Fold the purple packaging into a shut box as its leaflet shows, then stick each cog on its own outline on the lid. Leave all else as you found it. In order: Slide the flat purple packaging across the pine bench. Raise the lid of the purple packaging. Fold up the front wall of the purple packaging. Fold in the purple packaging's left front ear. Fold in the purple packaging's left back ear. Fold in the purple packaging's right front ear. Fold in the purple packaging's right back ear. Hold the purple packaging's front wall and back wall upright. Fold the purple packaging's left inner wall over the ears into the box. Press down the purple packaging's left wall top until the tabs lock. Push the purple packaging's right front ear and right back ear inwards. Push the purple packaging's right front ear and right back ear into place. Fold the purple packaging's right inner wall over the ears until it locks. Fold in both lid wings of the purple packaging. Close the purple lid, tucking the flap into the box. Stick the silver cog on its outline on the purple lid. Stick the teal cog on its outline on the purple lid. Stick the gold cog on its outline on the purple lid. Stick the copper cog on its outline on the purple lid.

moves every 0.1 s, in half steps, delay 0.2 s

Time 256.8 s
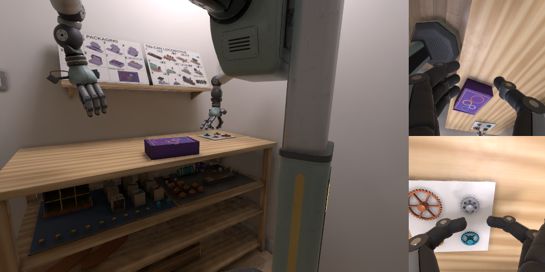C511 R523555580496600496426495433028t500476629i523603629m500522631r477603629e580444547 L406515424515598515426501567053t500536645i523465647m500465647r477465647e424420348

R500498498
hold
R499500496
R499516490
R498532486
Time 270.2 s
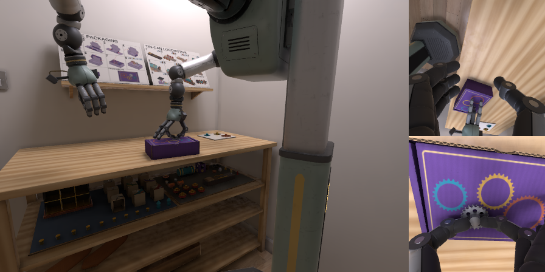C511 R468552491495600497420494441012t500482628i523600631m500512631r477598632e526449532 L406515424515598515426501567053t500536645i523465647m500465647r477465647e424420348

R502504500
R502506500
R502508500
R504510499
R504512499i500502498r500502499
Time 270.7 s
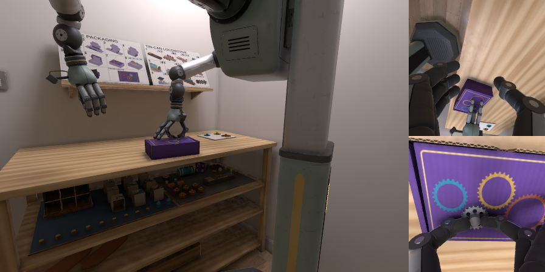C511 R469553492495600497418494443012t500482628i523600631m500512631r477598632e526449532 L406515424515598515426501567053t500536645i523465647m500465647r477465647e424420348

hold
Rt500501501m500497500r500502498
Rr500503497
hold
Ri500500501r500501500
hold
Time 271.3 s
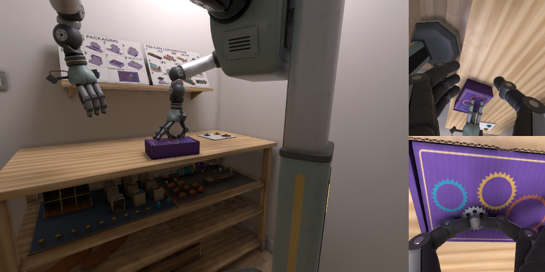C511 R468553492495600497418494442012t500482627i523602629m500512630r477601630e526450532 L406515424515598515426501567053t500536645i523465647m500465647r477465647e424420348

hold
R504504499
R504498499
R504492499
R504490499i500502498r500502498
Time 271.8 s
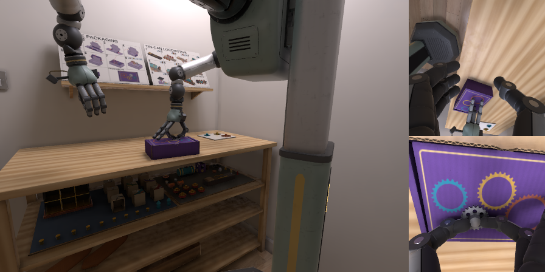C511 R468553492495600497418494442012t500482627i523602630m500512630r477602630e526450532 L406515424515598515426501567053t500536645i523465647m500465647r477465647e424420348

hold
R502494500
hold
hold
hold
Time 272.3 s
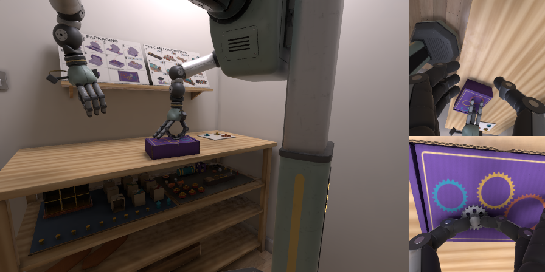C511 R469552491495600497418494442012t500482628i523602630m500512631r477602630e526449533 L406515424515598515426501567053t500536645i523465647m500465647r477465647e424420348

R502502500t500501500i500501499m500498499r500501499
R504506499t500500499i500501500m500500501r500501500
Rt500499500m500501500
R502496502t500499500
R505474505t500498500i500499501m500501499r500499501
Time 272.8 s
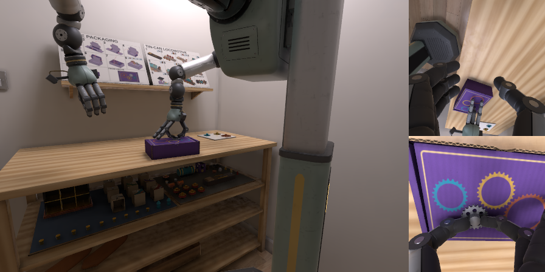C511 R469553491495600497418494442013t500481628i523602630m500512632r477602630e526449532 L406515424515598515426501567053t500536645i523465647m500465647r477465647e424420348

R508454517i500498502m500502500r500498502
R521454551502498502500t500495500i500499501m500507500r500499501
R536468586505496503500t500494500i500501499m500509499r500501499e564470535
R543482607505496505500t500496500m500507499e578474539
R544494613505496505500
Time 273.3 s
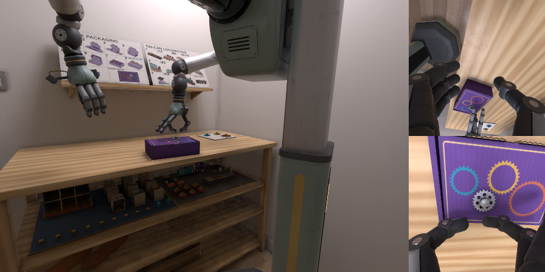C511 R472544500494600498419494442021t500478628i523601631m500517632r477601631e531445536 L405515424515598515426501567053t500536645i523465647m500465647r477465647e424420348

R545502617505496505500t500500501
R548504623507496507500t500501501
R550504624507494507500e586496520
R550504622507494507500e572496512
R548504623507496507500e568502509
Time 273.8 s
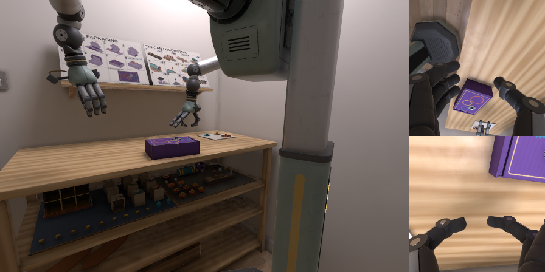C511 R484544532488599503422493438029t500476629i523602629m500522631r477602629e555442545 L406515424515598515426501567053t500536645i523465647m500465647r477465647e424420348

R547506621507496507500e557506504
R545506615507496505500e545504504
R542506609507496505500e530504500
R538508600507496505500e520504499
R535510592
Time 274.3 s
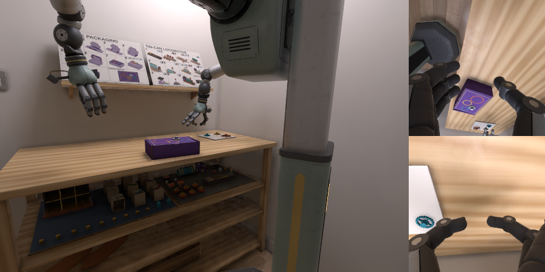C511 R496546566483598508425492434028t500476629i523602629m500522631r477602629e574442547 L406515424515598515426501567053t500536645i523465647m500465647r477465647e424420348

R532518580504498501500
R531526574
R528530569502498502500
R525534565
R524534557502500502500
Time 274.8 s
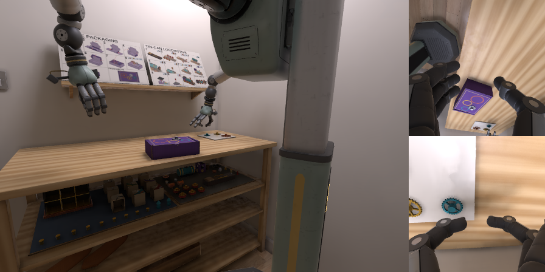C511 R505551590480598510427492432028t500476629i523602629m500522631r477602629e576444547 L406515424515598515426501567053t500536645i523465647m500465647r477465647e424420348

R521530550
R512516527502500502500
hold
R502496498
hold
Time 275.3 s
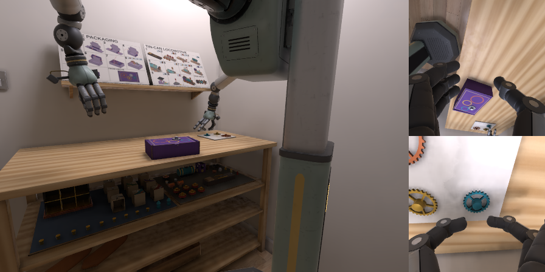C511 R510559602479597511428492432028t500476629i523602629m500522631r477602629e571450546 L406515424515598515426501567053t500536645i523465647m500465647r477465647e424420348

hold
hold
R499498496
hold
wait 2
R499514492t500503500m500496500
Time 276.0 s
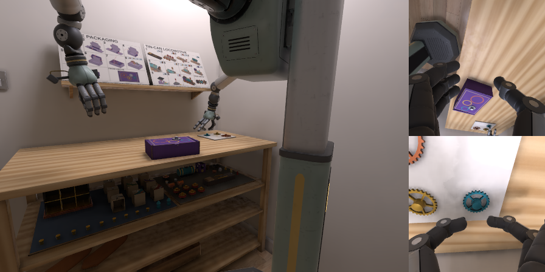C511 R510559602479597511427492432028t500476629i523602629m500522631r477602629e571450546 L406515424515598515426501567053t500536645i523465647m500465647r477465647e424420348

R498532488t500505500m500495500
R499536490m500495500
R499528496t500504500m500495500
R501518496t500503500m500495500
R502510498t500503500m500496500
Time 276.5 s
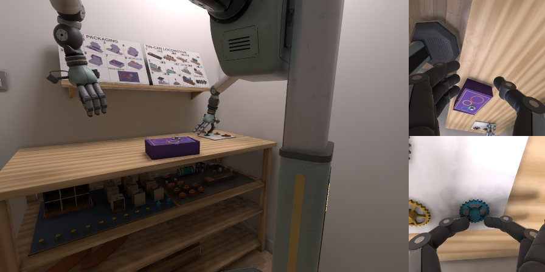C511 R509565601479597511427492432019t500480629i523602629m500517631r477602629e570453546 L406515424515598515426501567053t500536645i523465647m500465647r477465647e424420348

Rt500503500
Rm500499500
R499506496t500499500m500498499
Rt500500499i500498502m500495497r500498502
Rt500502499i500494505m500492496r500494505
Rt500503499i500494505m500492496r500494505
